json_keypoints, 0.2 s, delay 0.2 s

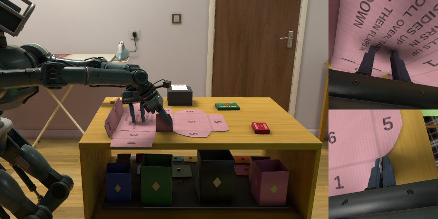R 736 -118 44, 56 4 -83, 7 -100 0, 3. L 601 -27 18, 18 -41 -90, 92 40 1, 30. Base. Camera 830 -1387 483, -8 95 -29, 100 9 0
{"right": {"points": [668.9, -122.9, 142.8, 735.7, -106.7, 43.8, 737.2, -129.2, 43.7]}, "left": {"points": [579.1, 22.0, 125.4, 623.8, -16.8, 18.0, 577.8, -36.6, 17.7]}, "base": [0.0, 0.0, 0.000]}

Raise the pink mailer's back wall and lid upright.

{"right": {"points": [651.4, -123.2, 165.7, 705.2, -108.0, 59.0, 706.7, -128.0, 58.8]}, "left": {"points": [580.6, 21.9, 110.5, 624.3, -15.0, 2.1, 578.5, -35.1, 2.0]}, "base": [0.0, -0.1, 0.000]}
